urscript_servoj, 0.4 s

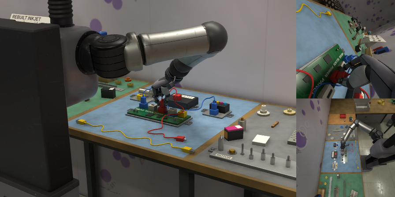R joints 101 42 56 100 -52 -29 -63, 479 -28 47, 15 5 -99, 0 100 5, 5, tips 8 25 104, 17 48 105, 6 37 53, -8 35 48. Torso joints 773. Base. Camera -834 -946 611, 76 57 -32, 59 -81 -3
servoj([1.7557, 0.7389, 0.9835, 1.7535, -0.9157, -0.5050, -1.1012])
rq_move(239)
set_thumb([0.008, 0.025, 0.104])
set_index([0.017, 0.048, 0.105])
set_middle([0.006, 0.037, 0.053])
set_ring([-0.008, 0.035, 0.048])
set_torso([0.773])
set_base([0.000, 0.000, 0.0000])

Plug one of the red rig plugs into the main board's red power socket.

servoj([1.7486, 0.7362, 0.9844, 1.7477, -0.9130, -0.5076, -1.1058])
rq_move(185)
set_thumb([0.014, 0.016, 0.105])
set_index([0.012, 0.063, 0.105])
set_middle([0.005, 0.037, 0.064])
set_ring([-0.008, 0.034, 0.057])
set_base([0.000, 0.000, 0.0002])
